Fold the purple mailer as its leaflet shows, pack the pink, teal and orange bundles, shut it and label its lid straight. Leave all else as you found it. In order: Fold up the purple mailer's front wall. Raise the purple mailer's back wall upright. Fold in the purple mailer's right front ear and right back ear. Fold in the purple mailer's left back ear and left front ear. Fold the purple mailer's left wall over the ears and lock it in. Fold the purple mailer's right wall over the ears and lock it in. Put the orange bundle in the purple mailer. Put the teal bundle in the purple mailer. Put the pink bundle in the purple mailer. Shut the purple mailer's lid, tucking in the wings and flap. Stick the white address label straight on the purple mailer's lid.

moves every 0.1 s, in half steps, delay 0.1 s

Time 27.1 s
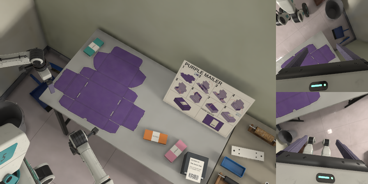C565 R464885337500600500555500417128e500828272 L409889435500600500444500583128e336833420

hold
B505500505
B518500516
B534501529
L503504504 B545502538
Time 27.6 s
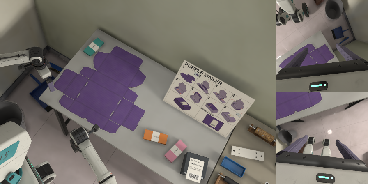C565 R467884343500600501558500419128e503828276 L408889438500600500442500581128e336833421

B547502540
L497500501 B540501535
B525500523
L499498497 B510500510
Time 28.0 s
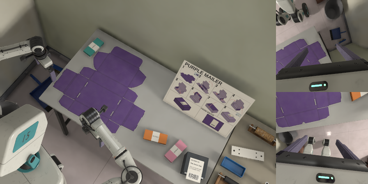C565 R476885364500600500567500426128e519828302 L407889452500600500433500574128e337833426

B510500512
B522501527
R502502505 B538502544
L500504504 B550502555
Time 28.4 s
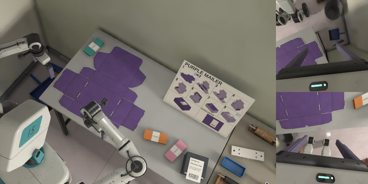C565 R477885373500600501571500430128e525828313 L403889457500600500428500570128e335833427

B556503561
B555503561
B549503556
B539502545
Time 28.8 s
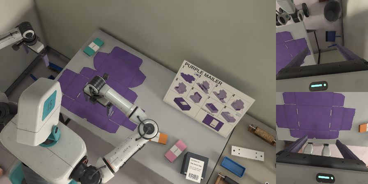C565 R480885404500600500583500444128e537828353 L391889472500600500417500555128e330833430

B526501530
L501498498 B511500513
L503498499
hold
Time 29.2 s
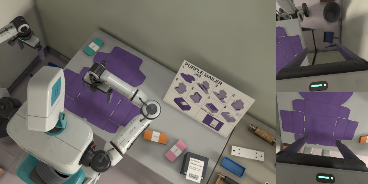C565 R478885416500600500587500451128e540828375 L385889478500600500413500549128e327833431

hold
R502502501
hold
hold
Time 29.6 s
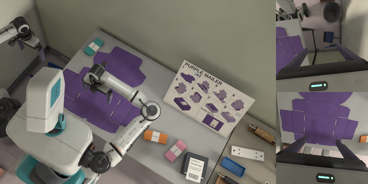C565 R479885415500600500587500451128e540828374 L385889477500600500413500549128e327833431

hold
R500504500 L500504500
R500516500e500516500 L500516500e500516500
R500532500e500532500 L500532500e500534500
R500544500e500542500 L500544500e500542500
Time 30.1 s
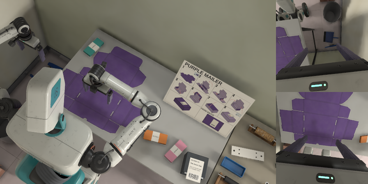C565 R479887416500600500587500451128e540829374 L385891477500600500413500549128e327835431

R500550500e500546500 L500550500e498542499
R500548500e500546500 L500548500e498544499
R500544500e500544500 L500544500e500544500
R500536500e500540500 L500538500e500542500
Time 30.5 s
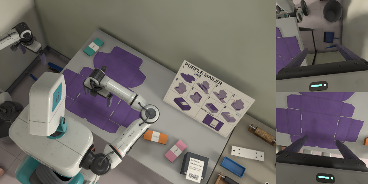C565 R479897416500600500587500451128e540839374 L385902477500600500413500549128e327844431

R500526500e498532499 L500526500e502536501
hold
hold
hold
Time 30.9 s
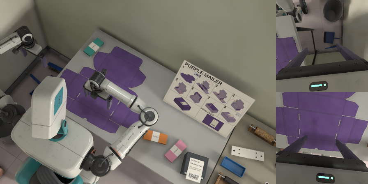C565 R479903416500600500587500451128e540846374 L385907477500600500413500549128e327852431

hold
hold
hold
R498502499
R494502495496502503500
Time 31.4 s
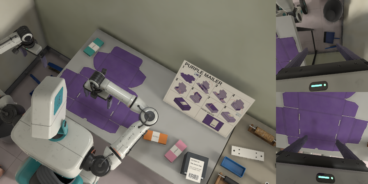C565 R479903416500600500587500451128e540846374 L385907477500600500413500549128e327851431

R490502488495504506500e501496498
R484504483494506508500e505492494
R478504476490508511500e503490495
R472504471487512514500e503490495
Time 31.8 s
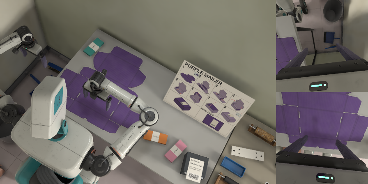C565 R476904413496600497586502448128e541845373 L385907477500600500413500549128e327851431

R467502466483514516500e503486493
R463498462480516519500e503488493
R457494461477522520500e503488493
R451490459476526522500e505484489
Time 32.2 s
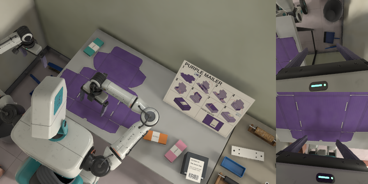C565 R469904406483598485579504439128e541842372 L385907477500600500413500549128e327851431

R449484459473530524500e506482487
R445478462468534525500e506482487
R442470468465540525500e507482486
R441462476463546526500e509480482
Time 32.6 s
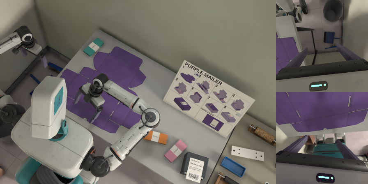C565 R458900397462588472562502422128e542838369 L385907477500600500413500549128e327851431

R439454488460550527500e510480480
R441446502458554526500e507480481
R447440521454560526500e508478479
R452438539451564527500e508480479
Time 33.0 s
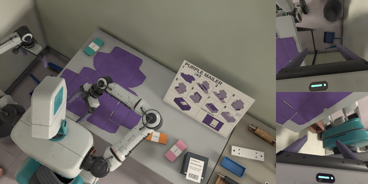C565 R444890394434568468529484406128e544833365 L385907477500600500413500549128e327851431

R460438559449568527500e506480478
R471438577448572526500e506480478
R483440594447574527500e505480480
R495446607446576529500e502482483
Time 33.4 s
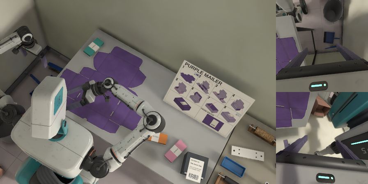C565 R435877407411544488486449415128e545828361 L385907477500600500413500549128e327851431

R506456616444578528500e500484487
R517468620440580527500e497486492
R526486615438580528500e495488497
R532506600439576526500e492490503
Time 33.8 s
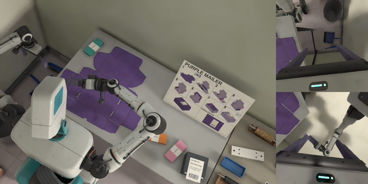C565 R436867432408528528463415463128e544824358 L385907477500600500413500549128e327851431

R534526581439572521500
R535540557438568517500
R533554532440562513500
R535568510442558510500e489500513
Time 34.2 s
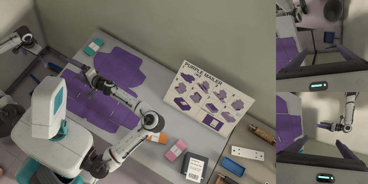C565 R444872450429536560475407527128e542821360 L385907477500600500413500549128e327851431

R537576489442554505500e493506514
R535578468443552503500e489500513
R535576450445548500500e485494513
R535574437447544494500e485494513
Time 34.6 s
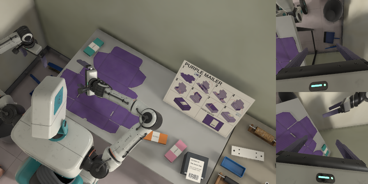C565 R452888448454562563502429571128e539821362 L385907477500600500413500549128e327851431

R534566425449540491500e485494513
R533560418452536490500e486496511
R532550416455532487500e487496509
R529538416460528487500e487496509
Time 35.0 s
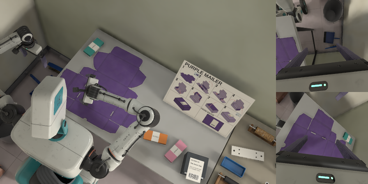C565 R460903432475586545525460588128e537820365 L385907477500600500413500549128e327851431

R527528417464524487500e489496508
R526522424468520484500e489496508
R522516431471518486500e489498508
R520510441477514489500e493498505
